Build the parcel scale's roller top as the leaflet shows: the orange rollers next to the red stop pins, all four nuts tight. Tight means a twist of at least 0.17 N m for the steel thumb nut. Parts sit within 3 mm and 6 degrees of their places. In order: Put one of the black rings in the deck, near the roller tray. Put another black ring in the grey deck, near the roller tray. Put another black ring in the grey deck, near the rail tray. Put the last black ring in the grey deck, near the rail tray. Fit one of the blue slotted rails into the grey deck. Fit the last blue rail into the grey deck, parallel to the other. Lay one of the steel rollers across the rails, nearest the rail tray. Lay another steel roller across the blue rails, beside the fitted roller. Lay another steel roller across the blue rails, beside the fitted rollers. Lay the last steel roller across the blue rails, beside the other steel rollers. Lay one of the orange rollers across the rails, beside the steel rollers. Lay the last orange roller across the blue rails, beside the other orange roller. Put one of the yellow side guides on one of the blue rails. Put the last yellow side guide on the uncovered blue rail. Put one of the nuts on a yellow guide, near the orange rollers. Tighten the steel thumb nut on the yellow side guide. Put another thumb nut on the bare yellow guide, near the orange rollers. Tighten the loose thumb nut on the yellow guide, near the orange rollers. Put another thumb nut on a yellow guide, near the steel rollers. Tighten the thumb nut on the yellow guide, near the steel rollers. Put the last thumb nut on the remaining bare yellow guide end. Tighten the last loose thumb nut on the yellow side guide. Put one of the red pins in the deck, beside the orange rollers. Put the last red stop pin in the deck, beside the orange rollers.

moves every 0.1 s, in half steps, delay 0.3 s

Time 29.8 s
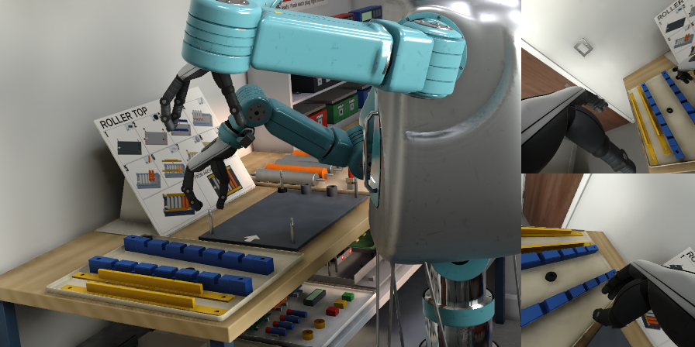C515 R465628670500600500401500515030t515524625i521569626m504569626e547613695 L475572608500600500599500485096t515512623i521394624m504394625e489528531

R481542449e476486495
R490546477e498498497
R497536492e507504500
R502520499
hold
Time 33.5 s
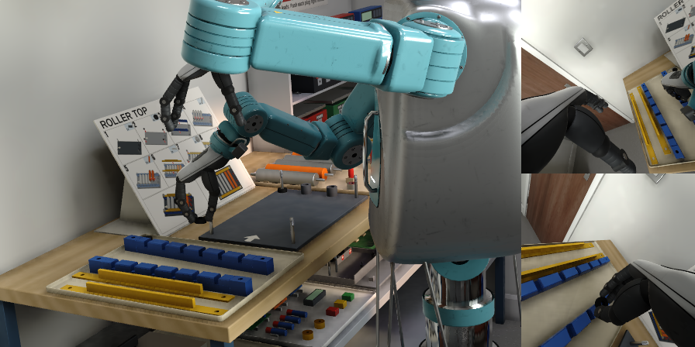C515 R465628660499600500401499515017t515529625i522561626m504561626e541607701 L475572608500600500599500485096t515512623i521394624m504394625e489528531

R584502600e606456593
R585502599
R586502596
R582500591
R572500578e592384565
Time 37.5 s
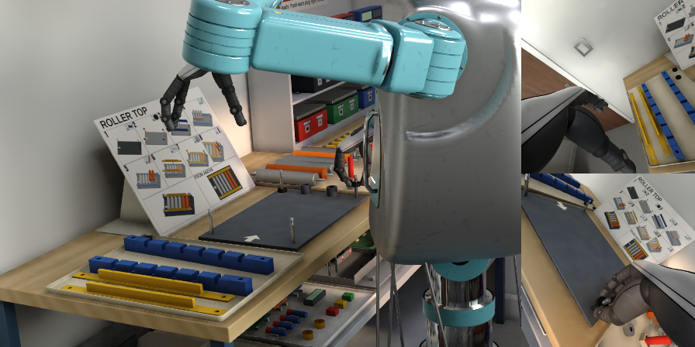C515 R547643747500600500401500515017t515528625i522561626m504560626e630590706 L475572608500600500599500485096t515512623i521394624m504394625e489528531

hold
hold
Rt501505499i500498499
Rt500502500i500499500m500499500
Rt500499500i500501500m500501500
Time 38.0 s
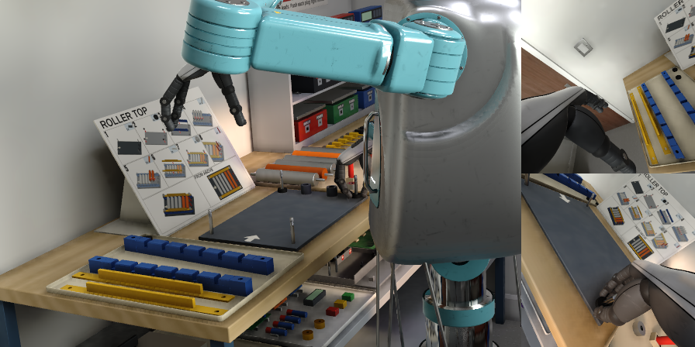C515 R547649747500600500401500515017t515528625i522561626m504560626e628592705 L475572608500600500599500485096t515512623i521394624m504394625e489528531

Rt500499500i500501500m500502500
Rt500498500i500502500m500502500
Rt500498500i500503500m500503500
Rt500495500i500508500m500507500
Rt500497499m500507499
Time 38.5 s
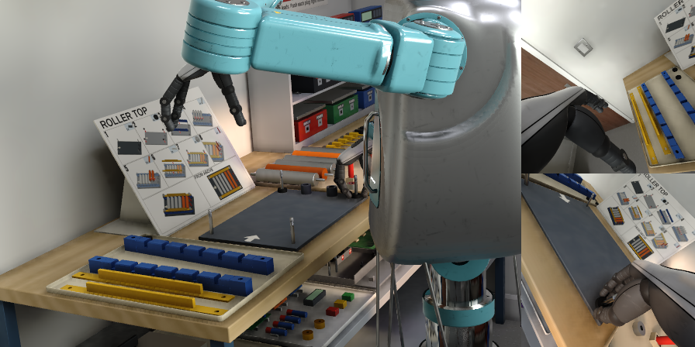C515 R547649747500600500401500515021t515526625i522562626m504562626e628592705 L475572608500600500599500485096t515512623i521394624m504394625e489528531

Rt500499499
Rt500501500i499501500
R500498500t500501500
R500482500t500501500
R500462500
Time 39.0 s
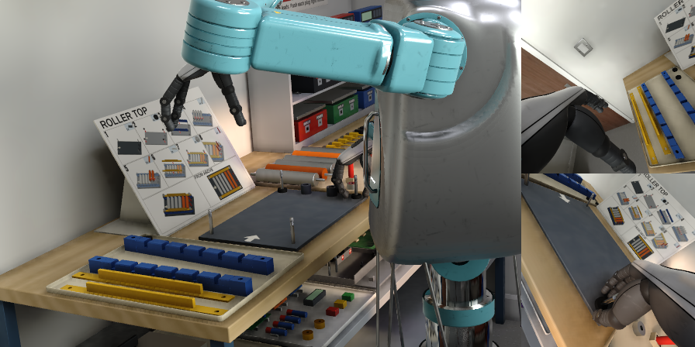C515 R547649747500600500401500515032t515523624i522570626m504569625e628592705 L475572608500600500599500485096t515512623i521394624m504394625e489528531

R500442500
R498430497
R478424487
R453428475500502500500
R421452459500504500500
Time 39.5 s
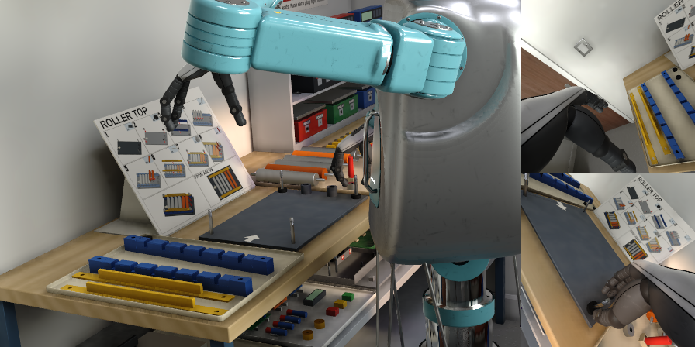C515 R547640747500600500401500515031t515524625i521569626m504570625e630590706 L475572608500600500599500485096t515512623i521394624m504394625e489528531

R397478448500506500500
R385494442500506500500e416540549
R384498440498506501500e404540546
R384498437498504501500e393536541
R386500439500504500500e385534534
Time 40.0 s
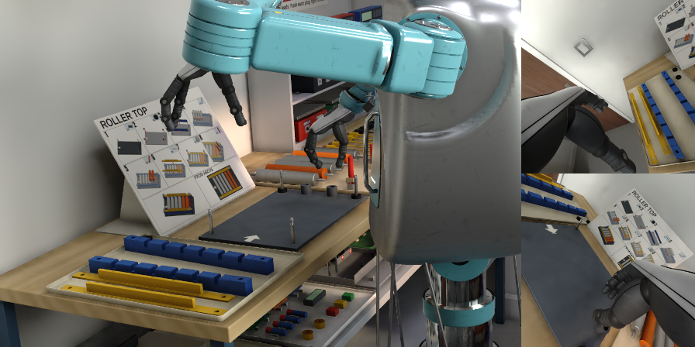C515 R529628738500600501402500518031t515524624i521569626m504570625e623590715 L475572608500600500599500485096t515512623i521394624m504394625e489528531

R386500439500504500500e376534522
R384500440498504501500e372534504
R383498438500504503500
R384498437500504503500
R384500437498506501500
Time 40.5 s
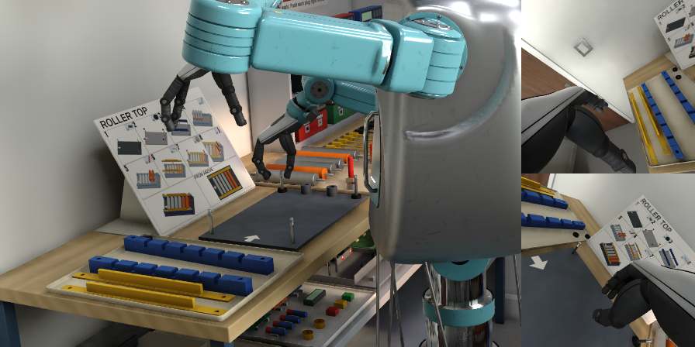C515 R498628722501600500403501523031t515524624i521569626m504570625e594600725 L475572608500600500599500485096t515512623i521394624m504394625e489528531

R383500436
R383500436500504503500
R384500437501504502500
R391502440498504501500
R398508445498504501500
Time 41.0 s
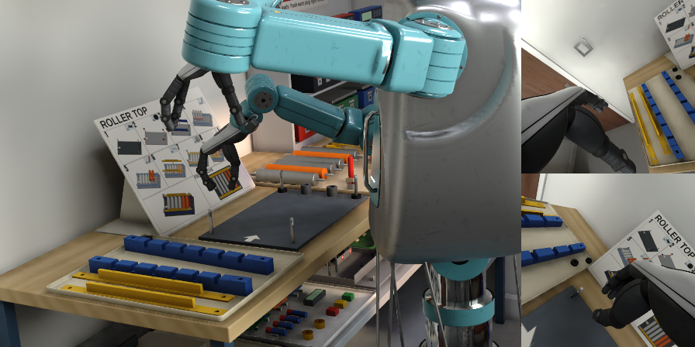C515 R468627706501600500404501527031t515524624i521569626m504570625e560606717 L475572608500600500599500485096t515512623i521394624m504394625e489528531

R414524453500504503500
R434538462
R463546478
R486546491498500501500
R498532497
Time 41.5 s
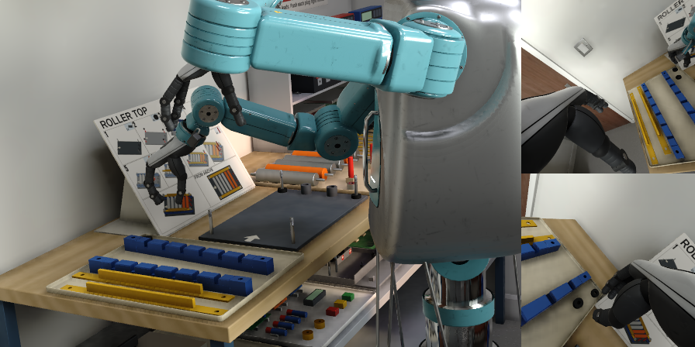C515 R440631692500600501405500531031t515524624i521569626m504570625e532601700 L475572608500600500599500485096t515512623i521394624m504394625e489528531

R500514497
R502504499
hold
hold
R500524500
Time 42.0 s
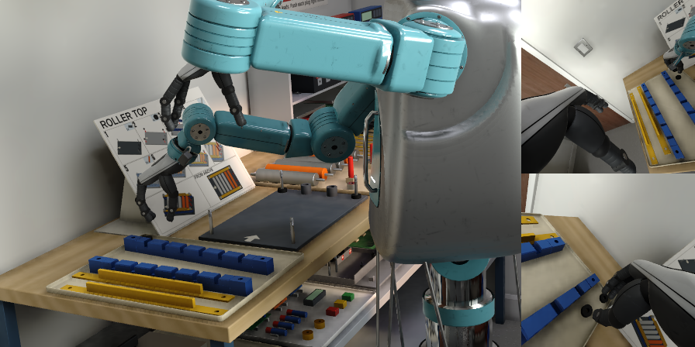C515 R438638690500600500405500532031t515524624i521569626m504570625e532602698 L475572608500600500599500485096t515512623i521394624m504394625e489528531

R502546499
R502556499
R500550500
R500542500
R500530497
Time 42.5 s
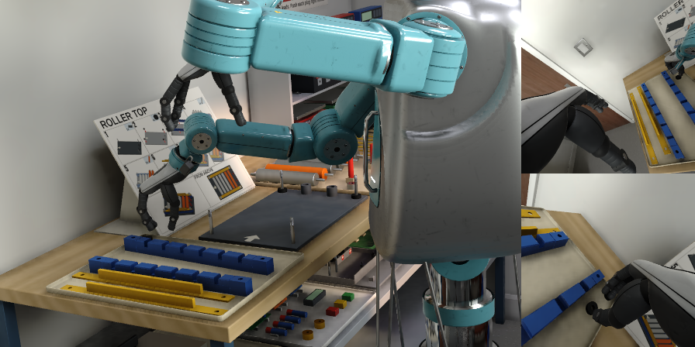C515 R438644690500600500405500531031t515524624i521569626m504570625e533603697 L475572608500600500599500485096t515512623i521394624m504394625e489528531

R500514497
R500504500
hold
Ri501500499
Rt500501500
